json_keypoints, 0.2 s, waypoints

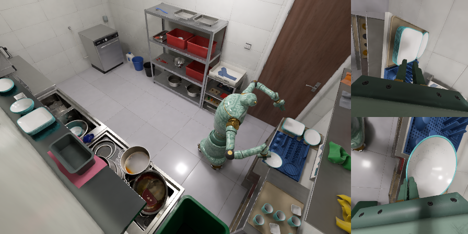R 479 -350 986, 35 19 -92, 85 34 40, 2. L 542 402 1010, 76 -11 -64, 63 -8 77, 16. Base. Camera 97 -1433 2499, -31 56 -76, 87 49 1
{"right": {"points": [437.0, -373.3, 1096.3, 469.5, -354.1, 981.8, 488.6, -346.6, 990.7]}, "left": {"points": [450.8, 415.6, 1086.4, 553.6, 400.9, 1023.8, 531.1, 403.9, 996.3]}, "base": [0.0, 0.0, 0.000]}

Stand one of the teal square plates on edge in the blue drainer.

{"right": {"points": [436.4, -373.1, 1097.0, 470.4, -353.3, 983.1, 487.4, -346.6, 991.1]}, "left": {"points": [450.4, 415.8, 1086.5, 553.3, 401.1, 1023.9, 530.8, 404.1, 996.4]}, "base": [0.1, 0.0, 0.000]}
